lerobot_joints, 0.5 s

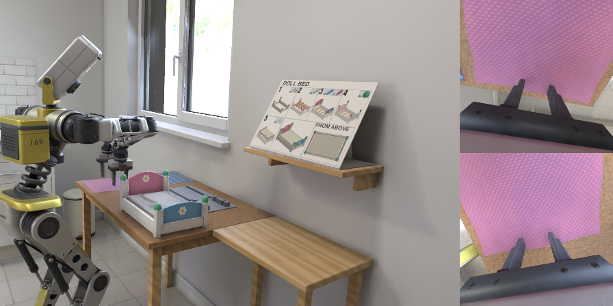R joints 90 1 -113 81 -87 61 9, 423 69 33, 3 10 -99, 94 -33 0, 47. L joints 84 45 -103 86 -95 73 -67, 489 255 32, 1 2 -100, -94 33 0, 46. Torso joints 366. Base. Camera -758 -1441 547, 80 57 -18, 58 -81 6
{"right_j1.pos": 90.2, "right_j2.pos": 1.1, "right_j3.pos": -113.5, "right_j4.pos": 81.3, "right_j5.pos": -86.9, "right_j6.pos": 60.7, "right_j7.pos": 9.2, "right_grip.pos": 43, "left_j1.pos": 83.6, "left_j2.pos": 45.4, "left_j3.pos": -103.1, "left_j4.pos": 86.5, "left_j5.pos": -94.6, "left_j6.pos": 72.6, "left_j7.pos": -66.6, "left_grip.pos": 42, "t1.pos": 365.7, "forward.pos": 0.0, "left.pos": 0.0, "turn_left.pos": 0.0}

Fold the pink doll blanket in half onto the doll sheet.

{"right_j1.pos": 88.2, "right_j2.pos": 0.5, "right_j3.pos": -114.6, "right_j4.pos": 80.1, "right_j5.pos": -88.3, "right_j6.pos": 59.3, "right_j7.pos": 9.2, "right_grip.pos": 43, "left_j1.pos": 81.7, "left_j2.pos": 44.7, "left_j3.pos": -103.6, "left_j4.pos": 85.3, "left_j5.pos": -95.7, "left_j6.pos": 70.6, "left_j7.pos": -66.6, "left_grip.pos": 42, "t1.pos": 365.7, "forward.pos": 0.0, "left.pos": 0.0, "turn_left.pos": 0.0}
